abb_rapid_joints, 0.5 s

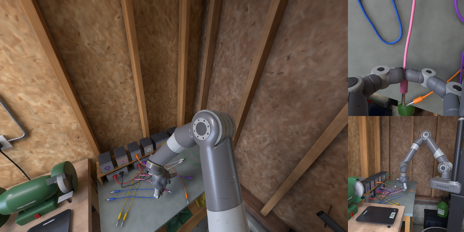R joints 5 32 36 125 -56 43 87, 458 168 61, 6 -10 -99, 84 -53 10, 0, tips 0 -14 157, 30 111 168, 0 8 159, -30 115 165. Torso joints 752. Base. Camera 30 148 846, 86 -9 -49, -11 -99 0
MoveAbsJ [4.6,32.2,36.1,125.2,-56.1,42.5,87.4], vmax, fine, tool0;
g_MoveTo 0.0;
Set_thumb [0.0,-14.0,157.1];
Set_index [30.3,110.8,168.4];
Set_middle [0.0,8.3,159.3];
Set_ring [-30.3,114.8,165.4];
Set_torso [751.5];
Set_base [0.0,0.0,0.0];

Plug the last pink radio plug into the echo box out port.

MoveAbsJ [11.8,27.4,45.1,126.5,-53.4,44.9,63.2], vmax, fine, tool0;
Set_thumb [0.0,-6.8,154.3];
Set_index [30.3,114.2,166.3];
Set_middle [0.0,-2.9,153.6];
Set_ring [-30.3,113.7,166.5];
